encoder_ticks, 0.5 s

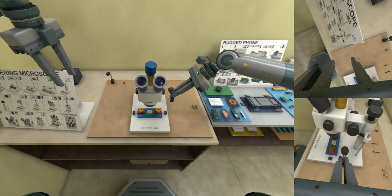R joints 84 56 -86 115 -69 56 -39, 545 -137 132, 1 66 -75, 100 0 0, 7. L joints 118 57 -90 119 115 -102 -37, 467 295 300, 0 0 -100, 98 -21 0, 53. Torso joints 615. Base. Head 0 48. Camera 133 0 559, 67 0 -74, 0 -100 0
3008,2686,1067,3351,1265,2683,1602,7,3391,2694,1025,3407,3360,883,1631,53,615,0,0,2048,2048,2592

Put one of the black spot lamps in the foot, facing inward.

2983,2687,1044,3463,1167,2621,1718,0,3391,2694,1025,3407,3359,883,1631,53,615,0,0,2048,2047,2592
